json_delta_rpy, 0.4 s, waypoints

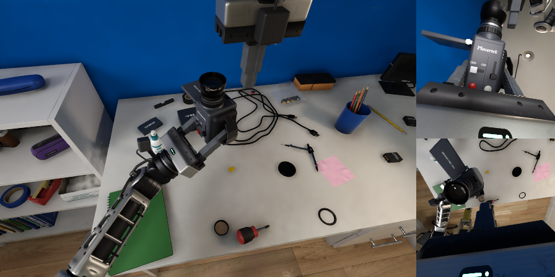R 414 -48 366, 0 1 -100, 28 -96 -1, 0. L 431 9 235, 50 -73 47, -82 -57 -1, 68. Base. Head 3 50. Camera 117 4 558, 64 3 -77, 5 -100 0

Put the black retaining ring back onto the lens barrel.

{"right": {"position": {"x": -40.3, "y": -113.0, "z": -33.2}, "rotation": {"roll": -0.1, "pitch": 0.1, "yaw": -25.6}}, "left": {"position": {"x": 0.0, "y": -0.4, "z": 0.9}, "rotation": {"roll": -0.1, "pitch": -0.1, "yaw": 0.0}, "grip": 0.52}, "base": {"forward": -0.1, "left": 0.0, "turn_left": 0.0}}
